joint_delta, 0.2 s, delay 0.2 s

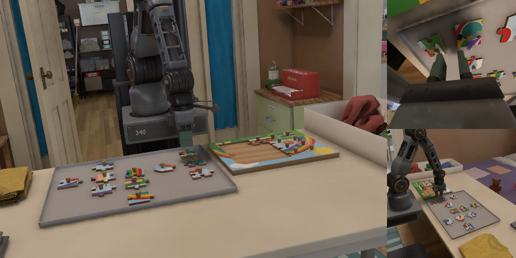R joints -14 21 134 1 24 -74, 384 80 67, 0 1 -100, 100 -5 -1, 27. Torso joints 485. Base. Camera 1554 -85 424, -95 16 -26, 19 98 -9

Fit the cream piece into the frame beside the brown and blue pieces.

R676513478495507301500 B500500500
